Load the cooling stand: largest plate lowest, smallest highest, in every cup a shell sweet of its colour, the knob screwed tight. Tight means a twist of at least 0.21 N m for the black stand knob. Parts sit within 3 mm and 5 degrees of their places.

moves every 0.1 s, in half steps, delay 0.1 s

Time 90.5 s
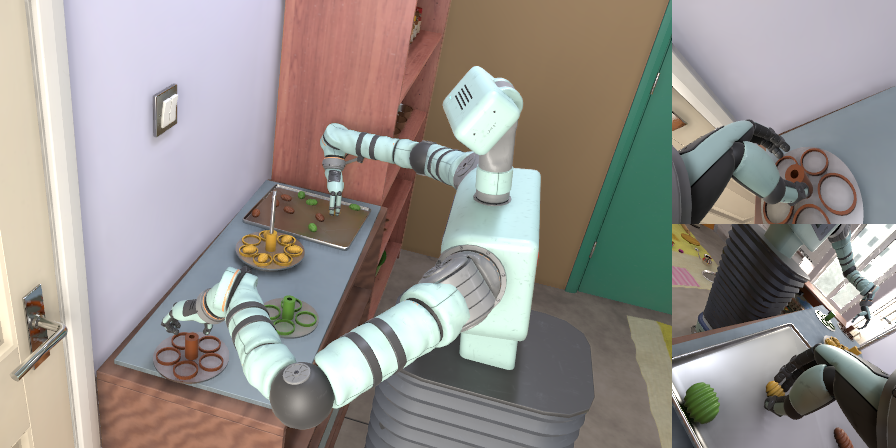C531 R528732664509600500494500400017t513524605i518554605m503553606e583677649 L454720505503593536600500493045t513490604i518432606m504432605e508673419

R504470497m501497499
hold
hold
hold
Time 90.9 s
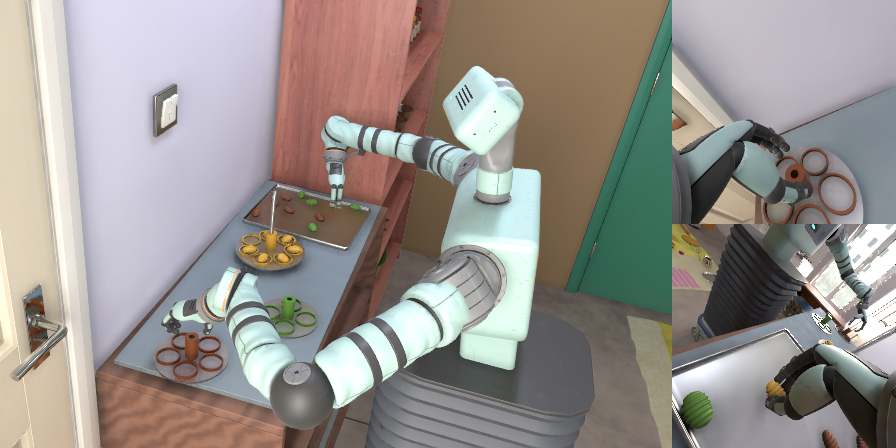C531 R528727664509600500494500400016t513524604i517553605m504552606e583675650 L454720505503593536600500493045t513490604i518432606m504432605e508673419

R492490489500502500500t501507499m500497499
R480482477500504500500
R461482457500508502500t501508498
R442486438499512504500
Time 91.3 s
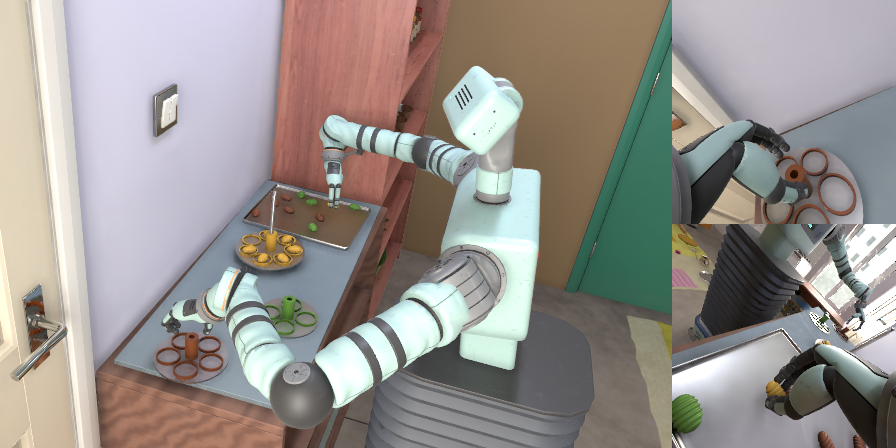C531 R525726662509600500493500400016t513524605i517553605m504552606e583675650 L454720505503593536600500493045t513490604i518432606m504432605e508673419

R430488428499516504500
R426490425501516504500
R425492423501516504500
R425492423501516504500
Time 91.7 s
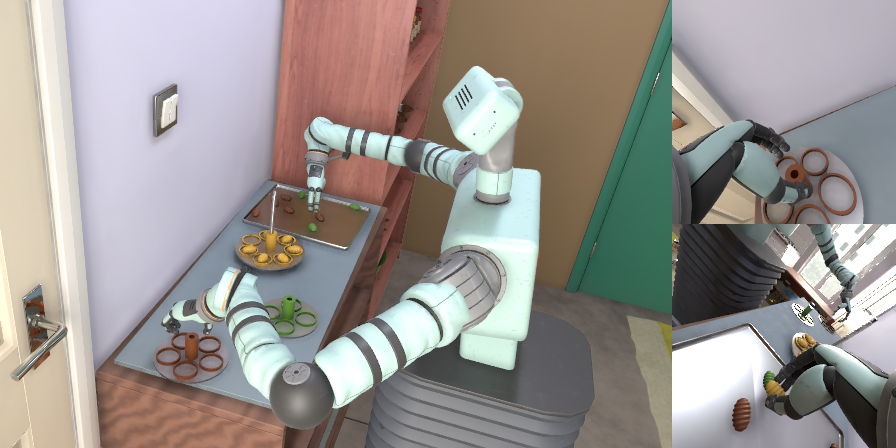C531 R508724645506600499481500402016t513524604i517553605m504552606e575678646 L454720505503593536600500493045t513490604i518432606m504432605e508673419

R426492425501516504500
R426492425501516504500
R428492424501516504500
R428494426501516504500
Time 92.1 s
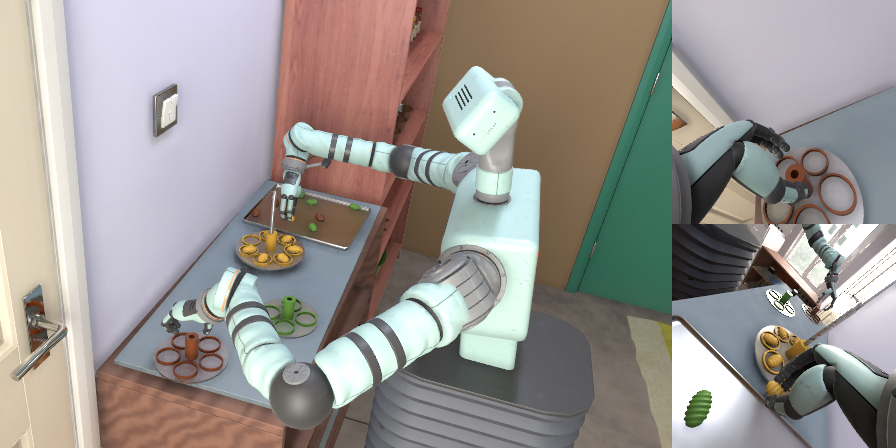C531 R493723631504600499471501404016t513524604i517553605m504552606e567680642 L454720505503593536600500493045t513490604i518432606m504432605e508673419

R433500432501514506500
R442506438501512504500
R454516452501510504500
R466526467501508504500
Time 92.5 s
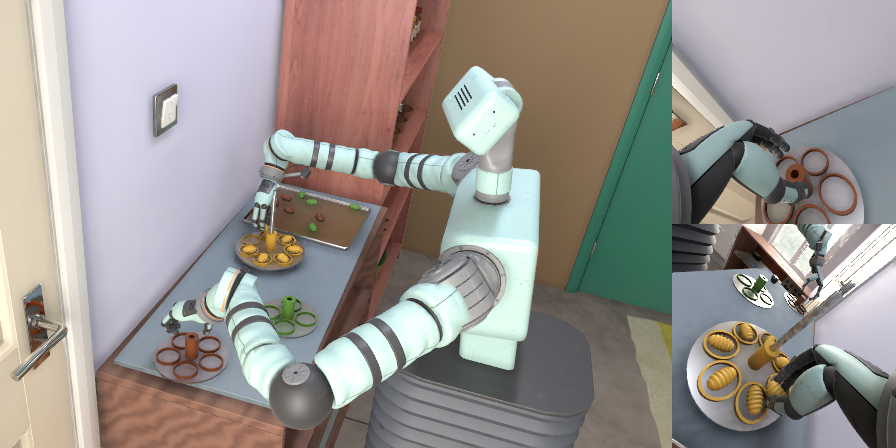C531 R477724614502600500460500408016t513524604i517553605m504552606e555683633 L454720505503593536600500493045t513490604i518432606m504432605e508673419

R483524480
R497516492
R502508500
hold
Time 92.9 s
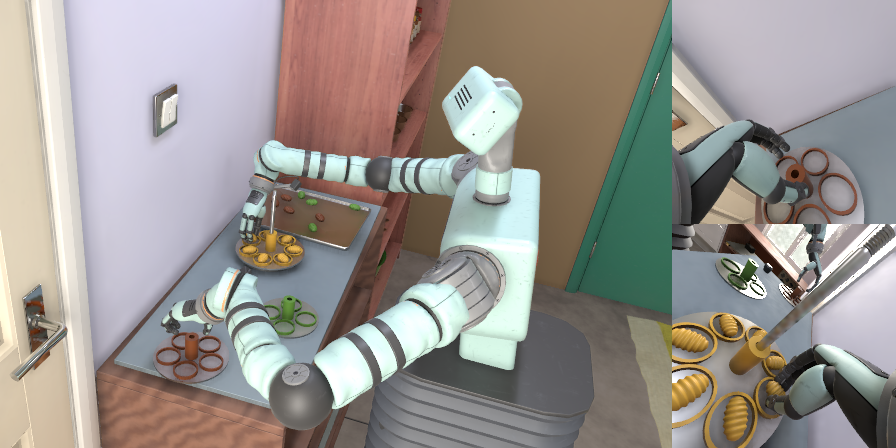C531 R473729611500600500458500409016t513524604i517553605m504552606e553685631 L454720505503593536600500493045t513490604i518432606m504432605e508673419

hold
hold
Rt500503499i500497499m500498499
Rt500499500i500499500m500499500
Ri500501500m500501500
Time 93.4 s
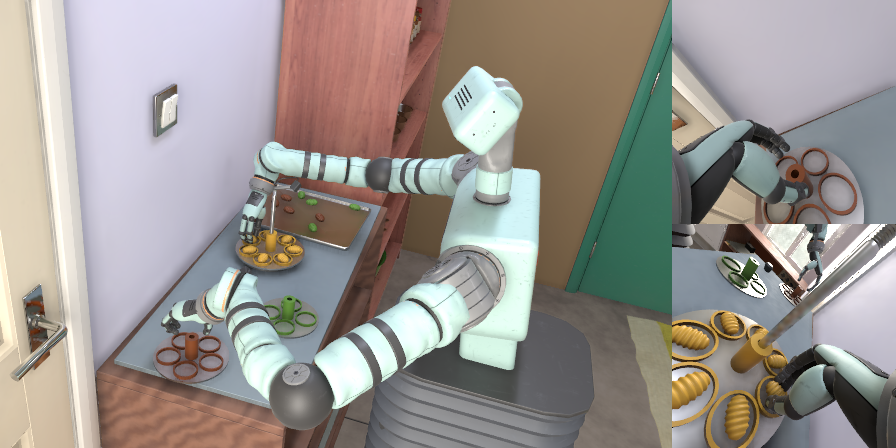C531 R473729611500600500458500409017t513523605i518553605m504552606e553685630 L454720505503593536600500493045t513490604i518432606m504432605e508673419

Rt500499500i500502500m500502500
Rt500499500i500503500m500503500
hold
Rm500503500
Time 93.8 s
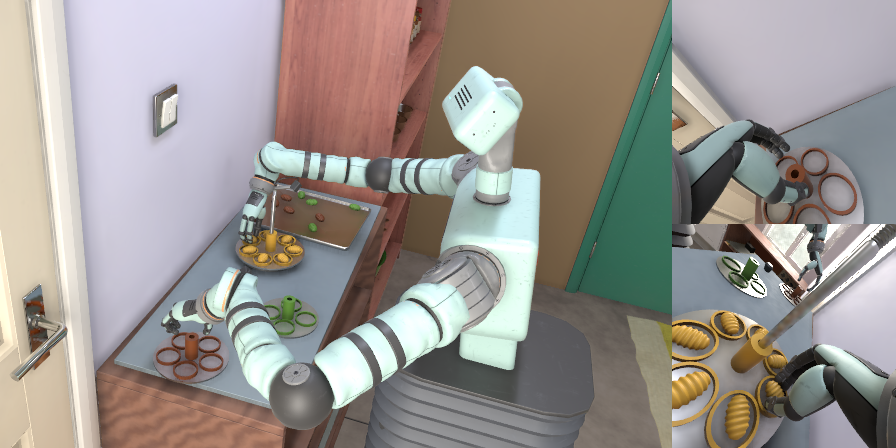C531 R473729611500600500458500409021t513522605i518556605m504555606e553685630 L454720505503593536600500493045t513490604i518432606m504432605e508673419

Rt500501500
R504494497m500501500
R504490497
R502482500
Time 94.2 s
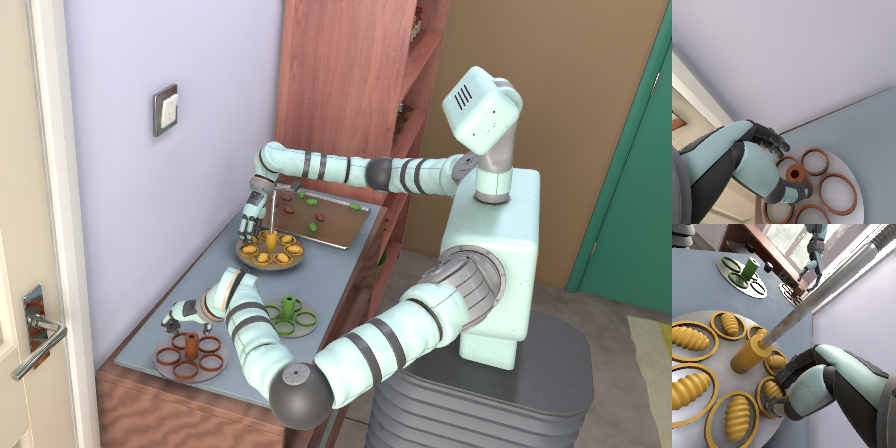C531 R473729611500600500458500409022t513522605i518557606m504557606e553685631 L454720505503593536600500493045t513490604i518432606m504432605e508673419

R502472500
R504470499
R504472501
R502478500
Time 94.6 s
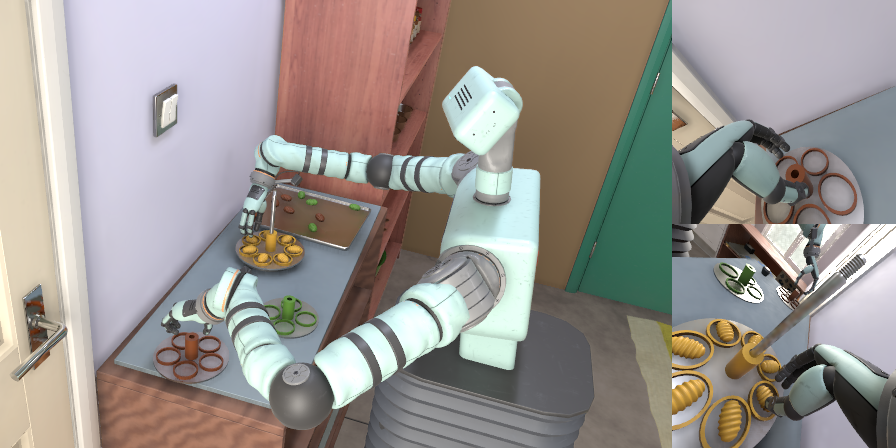C531 R473724611500600500458500409021t513523605i518557606m504557606e553683632 L454720505503593536600500493045t513490604i518432606m504432605e508673419

hold
hold
hold
R511498521500502502500t500495500i500505500m500505500
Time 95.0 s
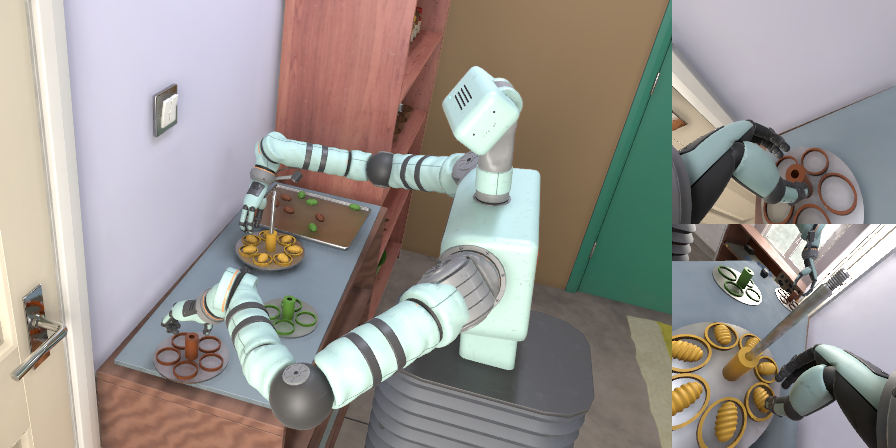C531 R473722611500600500458500409021t513523605i518557606m504557606e553682632 L454720505503593536600500493045t513490604i518432606m504432605e508673419

R523498545503504504500t500492500i500507500m500507500
R533500568503506506500
R539502583503506508500
R542502591504506510500
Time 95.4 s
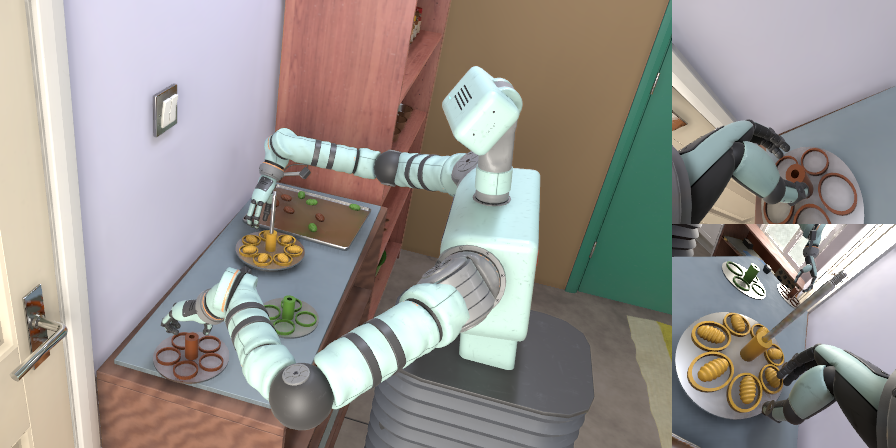C531 R478723622497600501455500411034t513516605i518563606m503563606e559682636 L454720505503593536600500493045t513490604i518432606m504432605e508673419

R542502591505506509500
R542502591505506507500
R542502589505506507500
R542504587505506507500
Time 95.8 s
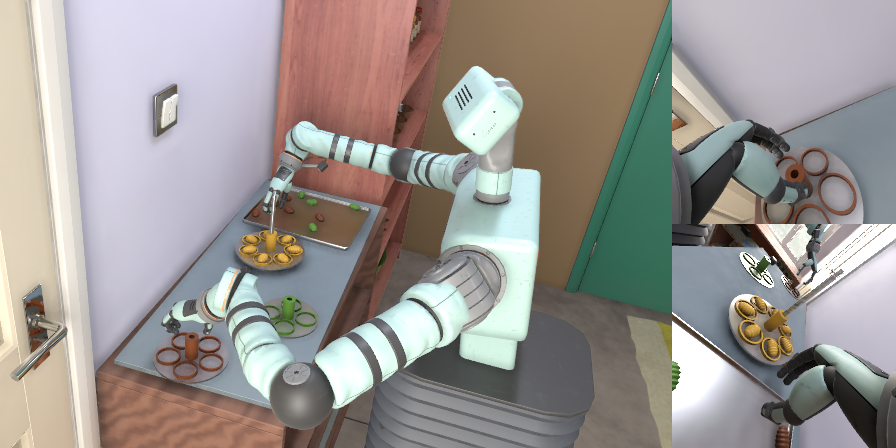C531 R488724645490599505450500413036t513515605i518563606m503564606e571682643 L454720505503593536600500493045t513490604i518432606m504432605e508673419

R539506583505506507500
R530510564505504505500
R521514543505504503500
R512512522
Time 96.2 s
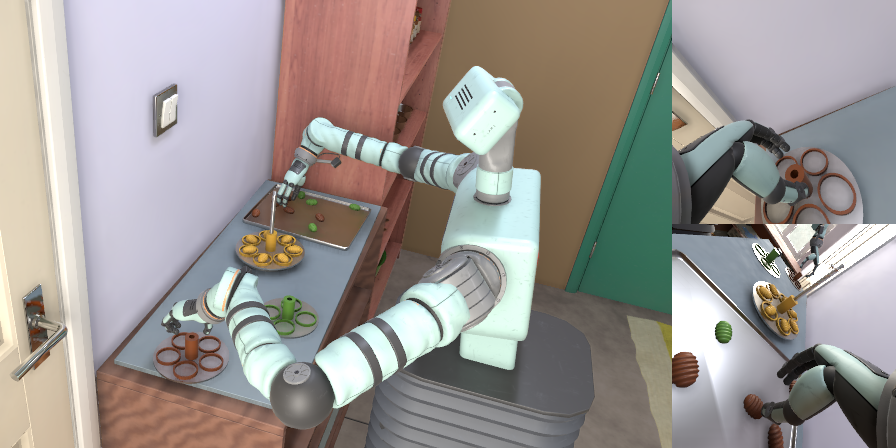C531 R494726659486599508448500415036t513515605i518563606m503564606e575682645 L454720505503593536600500493045t513490604i518432606m504432605e508673419

R505508507
R502504502
hold
hold
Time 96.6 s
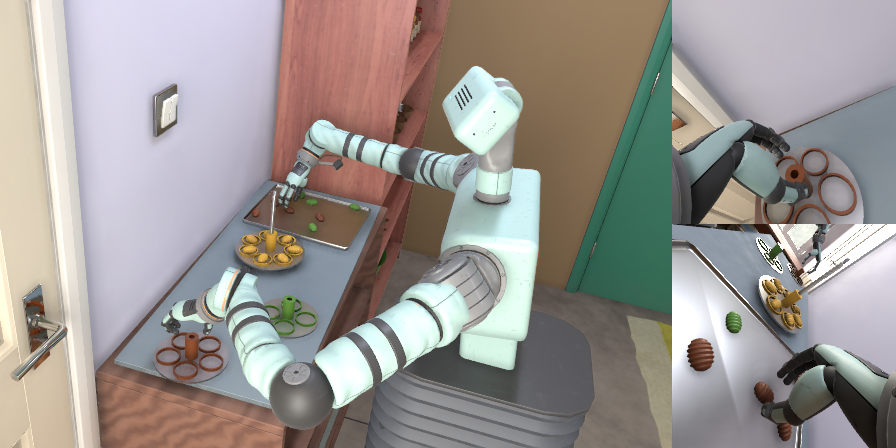C531 R495729662486599509447500415036t513515605i518563606m503564606e575682645 L454720505503593536600500493045t513490604i518432606m504432605e508673419

hold
L502510498t500494500i500505500m500505500
L500524498
L500530500i500505500
L502530500t500496500i500506500m500505500
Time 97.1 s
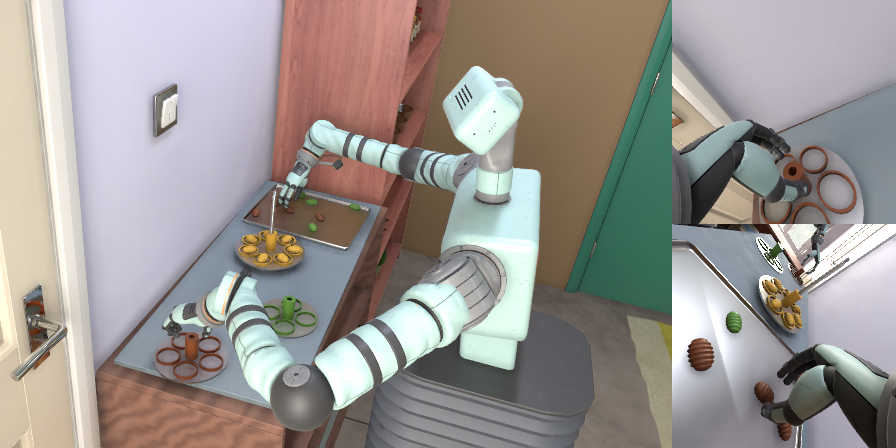C531 R495729662486599509447500415036t513515605i518563606m503564606e575682645 L454723505503593536600500493038t513486604i518435606m504435605e509675420

L504524497t500496500i500506500m500505500
L502514498t500496500i500506500
R504496497 L502506498t500496500i500506500m500505500
Lt500496500i500506500m500505500
